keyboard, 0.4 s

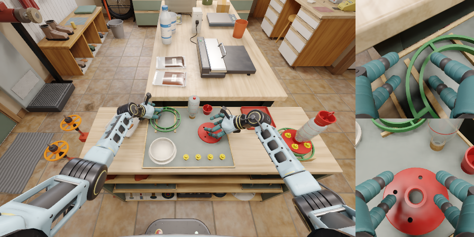R 163 613 418, -62 70 35, 49 1 87, 54, tips 19 -35 131, 19 35 131, -19 35 131, -19 -35 131. L -119 644 547, 40 68 62, 84 -1 -54, 40, tips 19 28 131, 19 -28 131, -19 -28 131, -19 28 131. Base. Head 0 53. Camera 685, 0 80 60, 100 0 0

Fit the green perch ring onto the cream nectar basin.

R> a3 f14 w2
